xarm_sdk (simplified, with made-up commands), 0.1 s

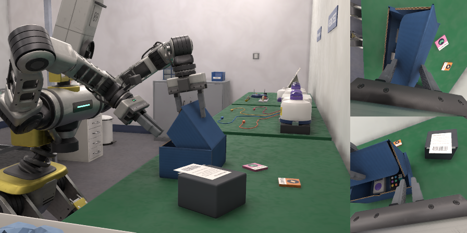R 412 -103 135, 78 4 -63, 0 -100 -6, 14. L 481 13 168, 18 0 -98, 98 3 18, 56. Base. Camera 791 -1084 332, -31 94 -15, 95 32 0
right.set_servo_cartesian([412.3, -103.0, 135.0, -174.4, -51.0, -4.3])
right.set_gripper_position(110)
left.set_servo_cartesian([481.3, 12.6, 168.0, 169.6, 0.1, 91.6])
left.set_gripper_position(430)
base.move(0.0, 0.0, 0.0)

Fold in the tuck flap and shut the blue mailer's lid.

right.set_servo_cartesian([422.4, -123.0, 138.5, -162.1, -48.9, -17.3])
left.set_servo_cartesian([477.3, 12.1, 161.0, 165.8, 0.0, 91.6])
left.set_gripper_position(426)
base.move(0.2, -0.1, 0.0)
